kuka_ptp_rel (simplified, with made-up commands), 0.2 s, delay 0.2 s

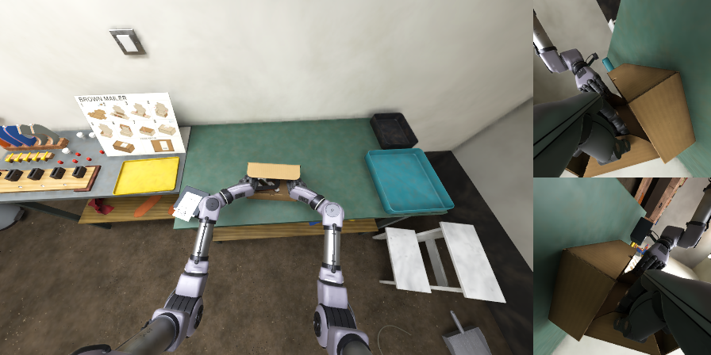R joints 9 -6 91 65 -55 -157, 602 -63 112, 96 23 -16, -24 97 -6, 0, tips 13 36 124, 21 50 125, 5 48 122, -12 43 55, -28 40 51. L joints 3 0 98 66 -48 -152, 588 129 111, 98 -10 -16, 11 99 6, 0, tips 13 -37 124, 21 -51 124, 5 -49 123, -12 -43 55, -28 -40 51. Torso joints 508. Base. Head 8 62. Camera 224 9 803, 47 7 -88, 14 -99 0

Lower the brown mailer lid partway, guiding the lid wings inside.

R: PTP_REL {A1 -0.28, A2 0.41, A3 -1.22, A4 2.58, A5 1.40, A6 -3.51}
R: SET_thumb({thumb_x 1.6, thumb_y -0.2, thumb_z -0.5})
R: SET_index({index_x 0.0, index_y -1.1, index_z -0.7})
L: PTP_REL {A1 -0.35, A2 0.35, A3 -1.13, A4 2.81, A5 1.33, A6 -3.84}
